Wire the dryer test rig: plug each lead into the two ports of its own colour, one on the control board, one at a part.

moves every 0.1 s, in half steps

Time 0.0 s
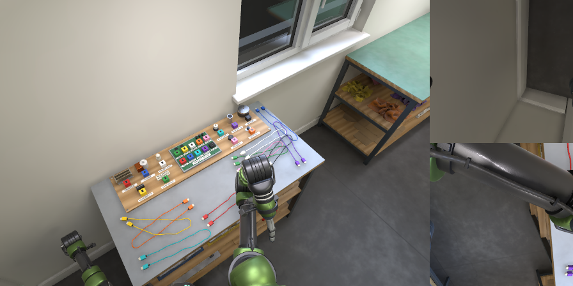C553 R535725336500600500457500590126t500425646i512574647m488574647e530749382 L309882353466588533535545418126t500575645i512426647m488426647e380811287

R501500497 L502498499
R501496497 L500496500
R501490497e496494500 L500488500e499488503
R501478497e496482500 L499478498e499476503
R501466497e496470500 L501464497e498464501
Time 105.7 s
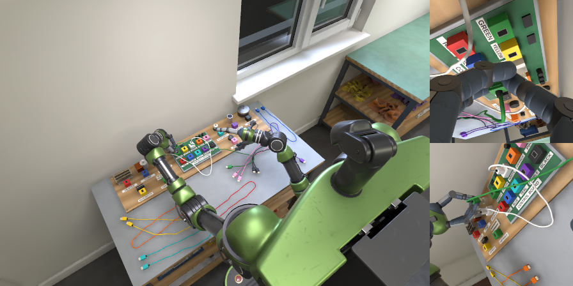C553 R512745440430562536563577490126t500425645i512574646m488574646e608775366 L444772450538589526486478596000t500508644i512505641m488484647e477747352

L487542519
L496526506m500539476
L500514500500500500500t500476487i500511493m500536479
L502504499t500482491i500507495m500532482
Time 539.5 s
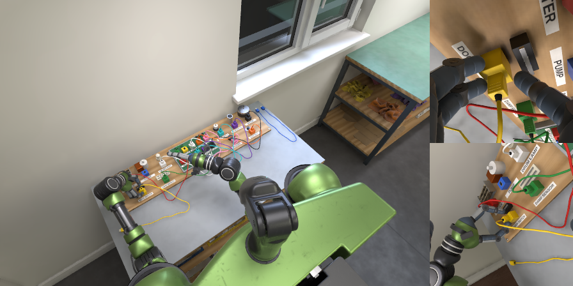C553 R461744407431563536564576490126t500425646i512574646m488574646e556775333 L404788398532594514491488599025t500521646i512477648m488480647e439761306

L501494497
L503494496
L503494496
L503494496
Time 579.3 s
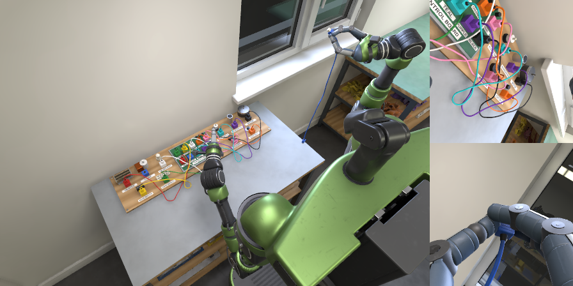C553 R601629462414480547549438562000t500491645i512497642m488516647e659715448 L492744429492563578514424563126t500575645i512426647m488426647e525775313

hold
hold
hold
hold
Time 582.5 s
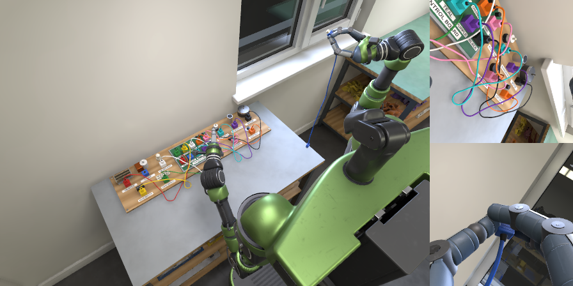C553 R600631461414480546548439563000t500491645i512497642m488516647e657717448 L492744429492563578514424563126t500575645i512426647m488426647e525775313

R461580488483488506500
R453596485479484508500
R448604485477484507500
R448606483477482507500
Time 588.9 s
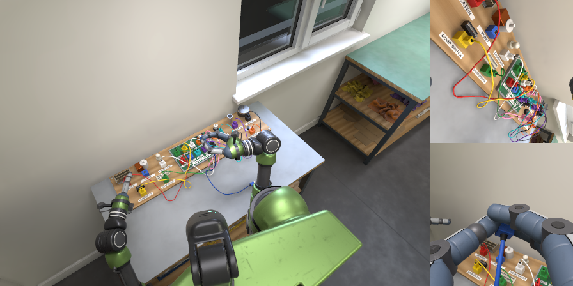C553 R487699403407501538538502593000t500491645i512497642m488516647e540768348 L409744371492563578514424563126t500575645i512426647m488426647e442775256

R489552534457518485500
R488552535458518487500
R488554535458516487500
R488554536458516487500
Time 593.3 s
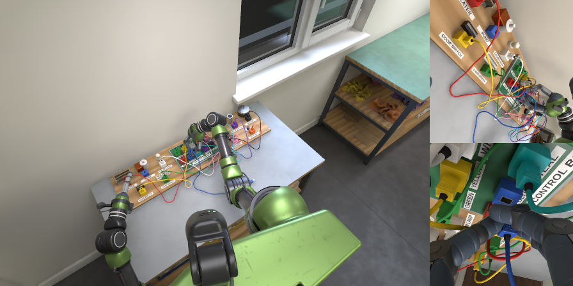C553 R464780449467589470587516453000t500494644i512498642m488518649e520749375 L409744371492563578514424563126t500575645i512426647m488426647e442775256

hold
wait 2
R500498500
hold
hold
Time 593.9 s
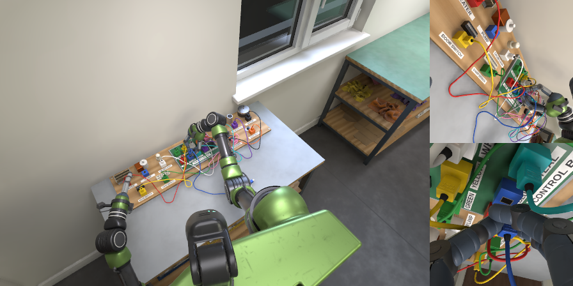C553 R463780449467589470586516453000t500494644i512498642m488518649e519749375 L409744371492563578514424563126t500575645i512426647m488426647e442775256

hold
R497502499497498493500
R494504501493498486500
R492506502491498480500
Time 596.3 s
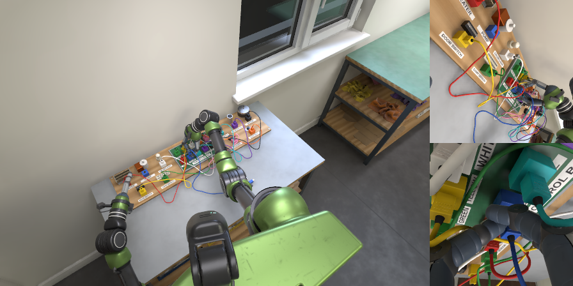C553 R462784450482591464589500454000t500497641i512495641m488519649e515742380 L409744371492562578514423563126t500575645i512426647m488426647e442775256

R493514494511500481500
hold
R501516497503500496500
R504516500494500510500
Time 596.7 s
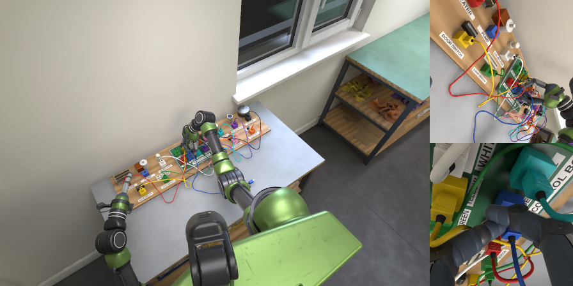C553 R462785449487594467589497454000t500498641i512495640m488520648e513743379 L409744371492562578514423563126t500575645i512426647m488426647e442775256

R507518501487500519500
R510518502485500520500
R507518501487500519500
R504516500
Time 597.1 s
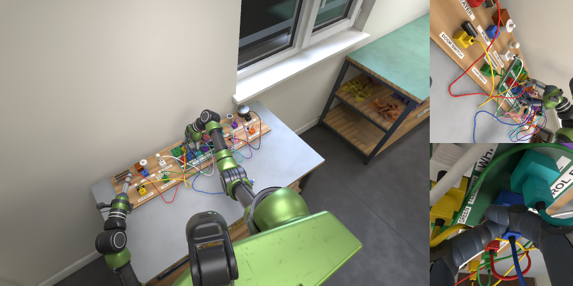C553 R462785450477589460589503455000t500498641i512494640m488520648e515741382 L409744371492562578514423563126t500575645i512426647m488426647e442775256

R504514498501502502500
R498514496509502487500
R495514494516502477500
R494514492518500474500
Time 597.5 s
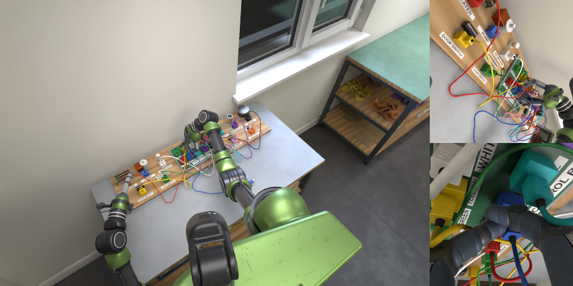C553 R462785450483592465589499454000t500498641i512494640m488520648e514742380 L409744371492562578514423563126t500575645i512426647m488426647e442775256

R494514492517500474500
R497516493510500484500
R500516496503500496500
R504516498495500509500
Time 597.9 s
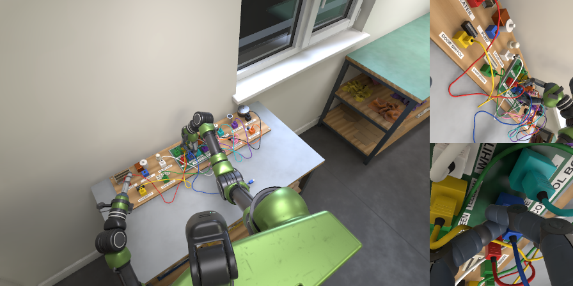C553 R461785449490595470589494454000t500498641i512494640m488520649e512744378 L409744371492562578514423563126t500575645i512426647m488426647e442775256

R506518499491500513500
R506516499493500512500
hold
hold
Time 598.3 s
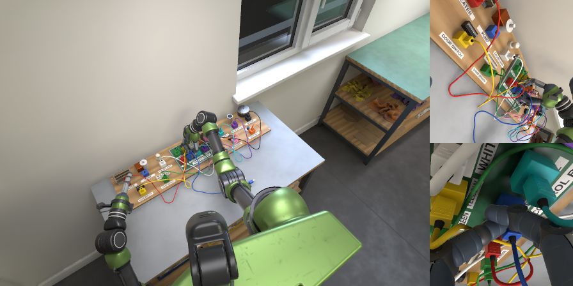C553 R462786450485593466589498455000t500498641i512494640m488520648e514743379 L409744371492562578514423563126t500575645i512426647m488426647e442775256

hold
R501514497499502498500
R501516497500502496500
R500516496500502491500
R498518496500500491500
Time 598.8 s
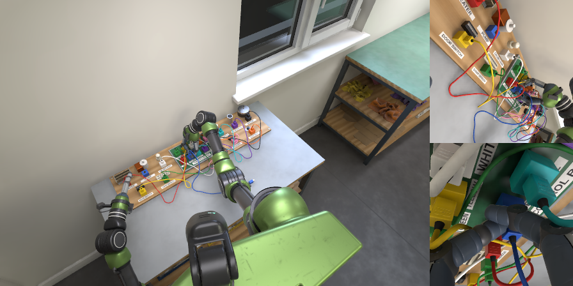C553 R462786450486593466589496454000t500498641i512494640m488520648e513742380 L409744371492562578514423563126t500575645i512426647m488426647e442775256

R501518497497500493500
R502518499493500503500
R504516498488500512500
R505516497
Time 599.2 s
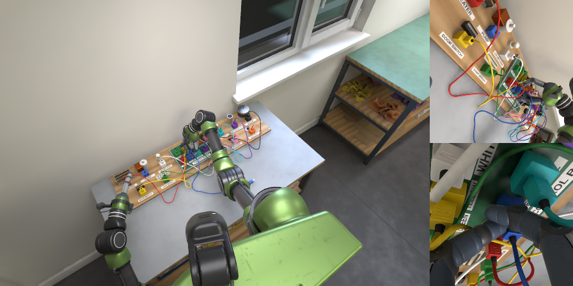C553 R462786450486592463589495455000t500498641i512494640m488520649e513740381 L409744371492562578514423563126t500575645i512426647m488426647e442775256

R504516498
R503516496502502499500
R500516496504502494500
hold
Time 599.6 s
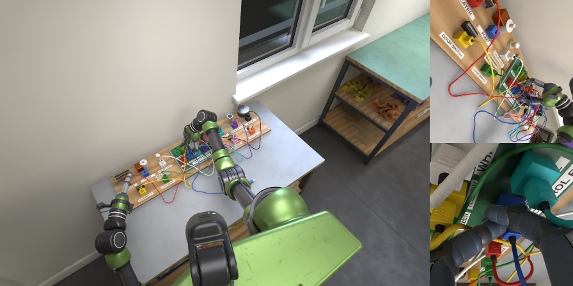C553 R462786450485591462589496454000t500498641i512494640m488520648e513740381 L409744371492562578514423563126t500575645i512426647m488426647e442775256

hold
hold
hold
R502512495505500491500
R500508496512500483500
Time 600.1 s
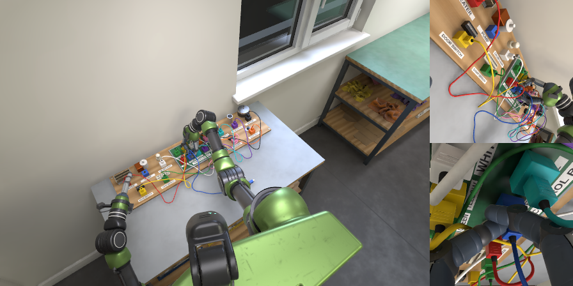C553 R462786450487592463589494454000t500498641i512494640m488520649e513740381 L409744371492562578514423563126t500575645i512426647m488426647e442775256

R500506496516500477500
R499504494518500476500
R500502496516500477500
R500502496514500478500t500527481i500486491m500462481
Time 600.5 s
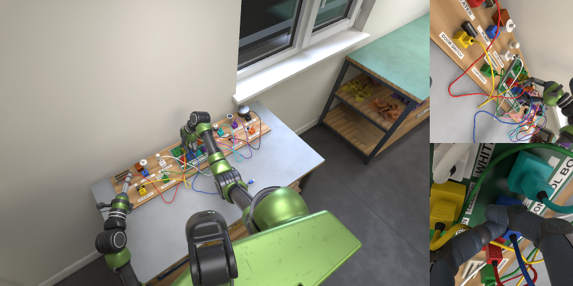C553 R462786450499596472587487453000t500498641i512494640m488520649e510743378 L409744371492562578514424563126t500575645i512426647m488426647e442775256

R500502496510500484500t500518489i500494496m500468486
R503502496t500499500i500511503m500485494
Rt500485504i500523506m500497498
Rt500482505i500522506m500498498
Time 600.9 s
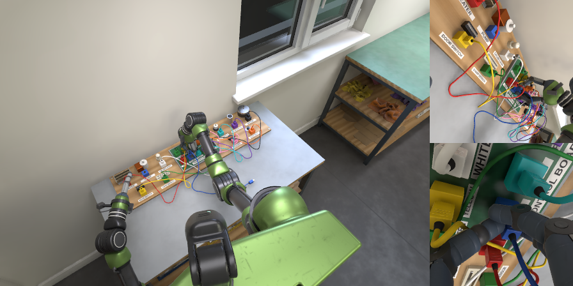C553 R462786450505597475586483453000t500495642i512499641m488520648e508743377 L409744371492562578514424563126t500575645i512426647m488426647e442775256

Rt500481505m500498498
Rt500486502i500509502
Rt500490501i500505501m500498498
Ri500502500
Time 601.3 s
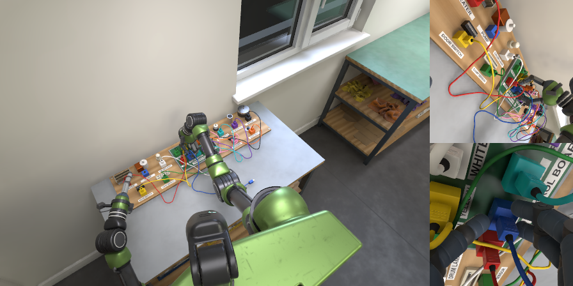C553 R462786449505597476586483452022t500479645i512518646m488519647e509744376 L409744371492562578514424563126t500575645i512426647m488426647e442775256

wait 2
R498500501m500498500
R500500500t500495501
R500498500
R502498499t500496502
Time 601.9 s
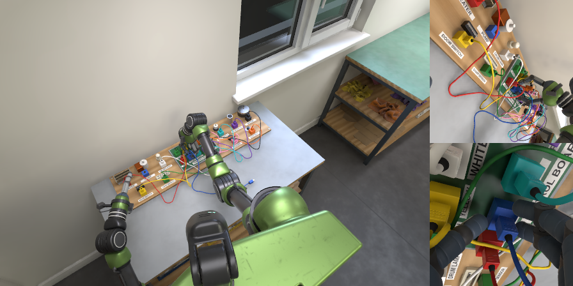C553 R462786449505597476587484453024t500478645i512519646m488519646e509744376 L409744371492562578514424563126t500575645i512426647m488426647e442775256

R501496497t500497502
R503494496t500498501
R502494495t500499500m500499500
R504492494t500501500
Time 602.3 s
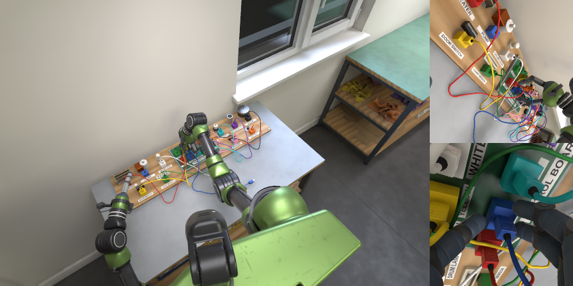C553 R463786449505597476586483453025t500476647i512519646m488518646e509745376 L409744371492563578514424563126t500575645i512426647m488426647e442775256

R502494495
Rt500502499m500501500
Rt500502499
Rt500503499
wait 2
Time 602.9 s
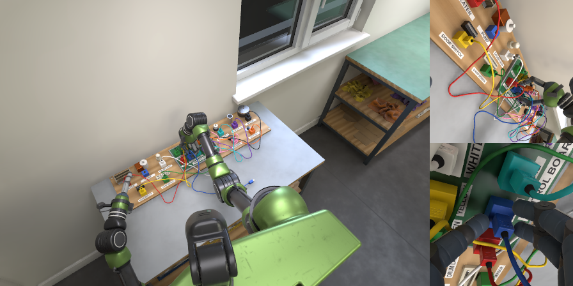C553 R463785449505597476586483452021t500480646i512519646m488519646e509745376 L409744371492563578514424563126t500575645i512426647m488426647e442775256

R501492497t500499500i500501500m500502500
R500482500
R499468503
R498454505502500499500
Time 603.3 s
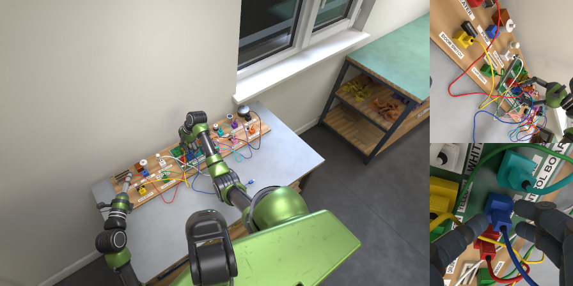C553 R463782449505597476586483452024t500479646i512520646m488520646e509744376 L409744371492563578514424563126t500575645i512426647m488426647e442775256

R502450504511498495500
R511450499522498490500
R538448495533496480500
R568442490541496474500
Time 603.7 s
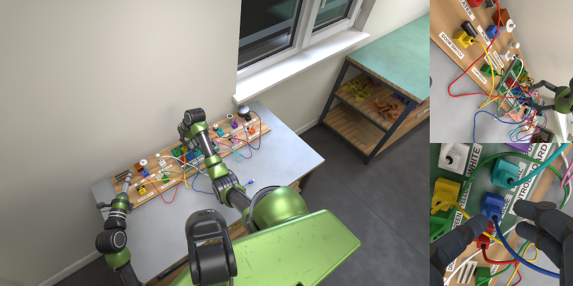C553 R466773450513599489586484452024t500479646i512520646m488520646e508745375 L409744371492563578514424563126t500575645i512426647m488426647e442775256

R596446488542498471500
R614460484537498471500
R624476481534500473500
R627488480532500474500
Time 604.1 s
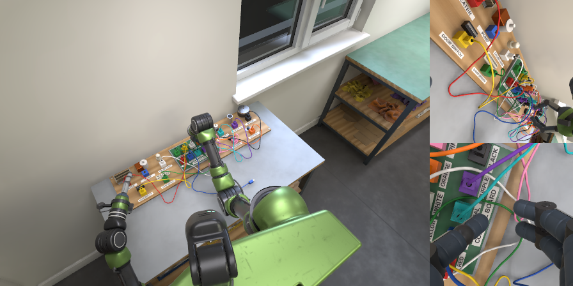C553 R485767448528595511584482448024t500479646i512520646m488520646e513754366 L409744371492563578514424563126t500575645i512426647m488426647e442775256

R628496477532500474500
R628500475532500474500
R628504475530500475500
R628506475530500475500
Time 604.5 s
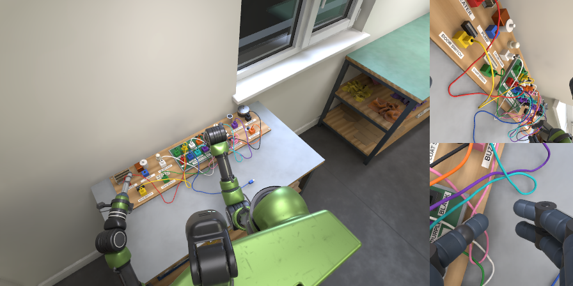C553 R507767445541587528581480445024t500479646i512520646m488520646e521764354 L409744371492563578514424563126t500575645i512426647m488426647e442775256

R628506477528498476500
R628508475528498476500
R627508473526500476500
R627508473526500476500
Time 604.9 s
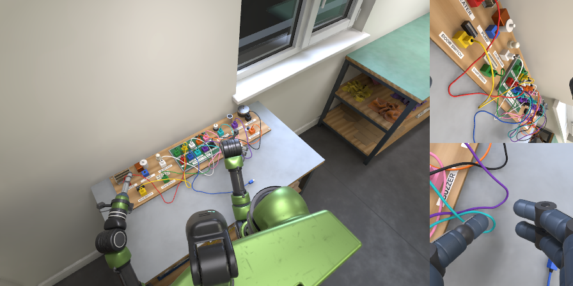C553 R529768441551575542579478442024t500479646i512520646m488520646e530771340 L409744371492563578514424563126t500575645i512426647m488426647e442775256

R627508473528502476500
R628508471529502473500
R626506471529502473500
R624506472527502474500
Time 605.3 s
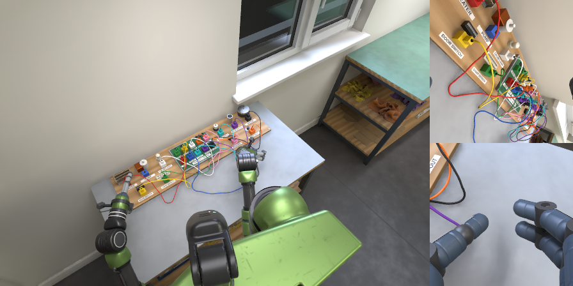C553 R551769437562559553575477438024t500479646i512520646m488520646e535775324 L409744371492563578514424563126t500575645i512426647m488426647e442775256

R610504475525502477500
R591504477519502480500
R568502481515502484500
R550500483510502489500
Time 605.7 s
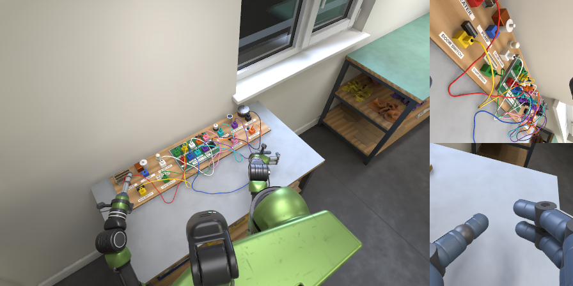C553 R567770434568545558572476435024t500479646i512520646m488520646e536775312 L409744371492563578514424563126t500575645i512426647m488426647e442775256

R530500488506502493500
hold
hold
hold
hold
